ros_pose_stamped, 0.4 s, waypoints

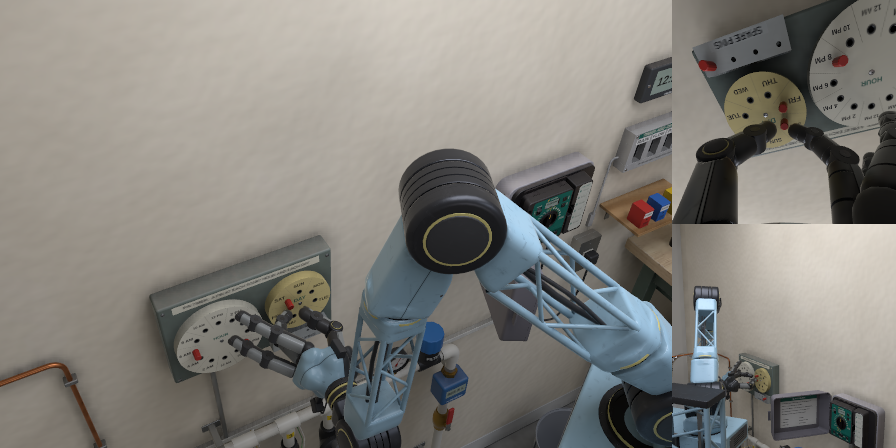R 677 103 1236, 85 -53 0, 50 80 33, 15, tips 0 -22 175, 30 121 160, 0 16 175, -30 121 160. Base. Camera 184 765 2216, 39 -63 -67, -85 -52 0
pose: {position: {x: 0.6767, y: 0.1031, z: 1.2365}, orientation: {x: 0.304, y: 0.638, z: -0.077, w: 0.703}}
gripper: {position: 0.0146}
thumb: {thumb_x: 0.0000, thumb_y: -0.0221, thumb_z: 0.1747}
index: {index_x: 0.0303, index_y: 0.1208, index_z: 0.1598}
middle: {middle_x: 0.0000, middle_y: 0.0158, middle_z: 0.1754}
ring: {ring_x: -0.0303, ring_y: 0.1214, ring_z: 0.1597}
base: {forward: 0.0000, left: 0.0000, turn_left: 0.000}

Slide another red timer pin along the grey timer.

pose: {position: {x: 0.6824, y: 0.1059, z: 1.2111}, orientation: {x: 0.310, y: 0.636, z: -0.069, w: 0.704}}
gripper: {position: 0.0234}
thumb: {thumb_x: 0.0000, thumb_y: -0.0245, thumb_z: 0.1761}
index: {index_x: 0.0303, index_y: 0.1247, index_z: 0.1569}
middle: {middle_x: 0.0000, middle_y: 0.0224, middle_z: 0.1785}
ring: {ring_x: -0.0303, ring_y: 0.1247, ring_z: 0.1568}
